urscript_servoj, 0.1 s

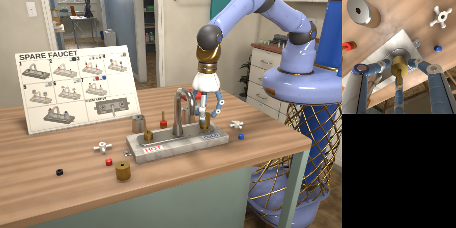R joints -8 60 21 57 -20 66 -84, 644 189 929, 1 -1 -100, -38 93 -1, 45, tips 0 -30 146, 27 15 147, -26 15 147. Torso joints 580. Base. Camera 1046 881 1290, -34 -84 -41, -93 38 -1
servoj([-0.1481, 1.0403, 0.3630, 1.0022, -0.3530, 1.1474, -1.4730])
rq_move(174)
set_thumb([0.000, -0.030, 0.146])
set_index([0.027, 0.015, 0.147])
set_middle([-0.026, 0.015, 0.147])
set_torso([0.580])
set_base([0.000, 0.000, 0.0000])

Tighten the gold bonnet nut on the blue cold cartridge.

servoj([-0.1327, 1.0446, 0.3978, 1.0019, -0.3824, 1.1524, -1.6385])
set_index([0.026, 0.015, 0.147])
